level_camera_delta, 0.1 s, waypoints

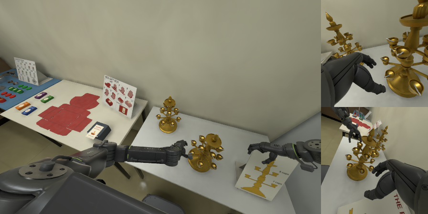R 489 568 198, -20 97 -16, -61 0 79, 50, tips 12 8 105, 20 71 106, 5 71 105, -8 34 55, -18 32 50. L 154 661 268, 48 88 -5, -11 0 -99, 60, tips 12 -3 105, 20 -76 105, 5 -75 106, -8 -34 55, -17 -33 50. Base. Camera 1583, 0 72 70, 100 0 0

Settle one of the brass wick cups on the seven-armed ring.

R500500500500500500500t500499500i500500500m501500500r500500500l500500500 L467476474500501500510t500505500i500495500m500495500r500500500l500500500
